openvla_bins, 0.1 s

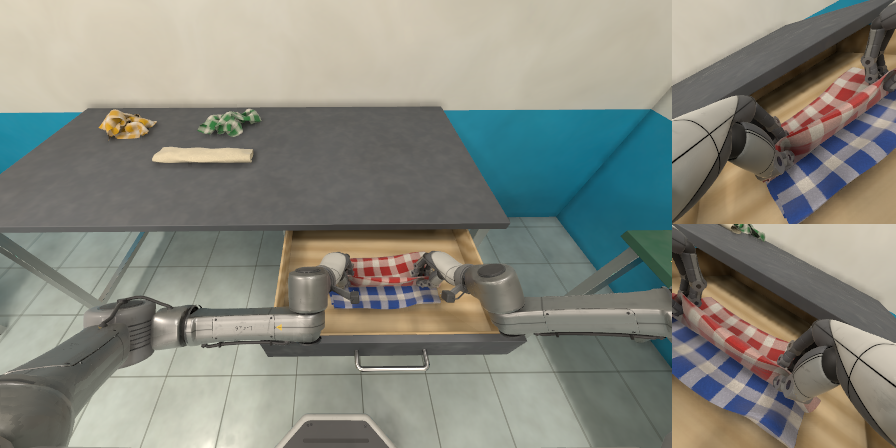R 231 156 743, -24 59 77, -20 -81 56, 0, tips 18 46 133, 25 63 135, 6 62 136, -11 60 130. L 30 159 741, 24 59 77, -18 81 -56, 0, tips 18 -47 132, 25 -63 135, 6 -63 135, -11 -58 131. Base. Head 0 48. Camera 1387, 0 -67 -75

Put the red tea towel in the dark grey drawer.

129 129 128 128 128 128 0 128 128 128 128 128 128 128 128 128 128 128 128 128 129 129 128 128 128 0 128 128 128 128 128 128 128 128 128 128 128 128 128 128 128 128 128
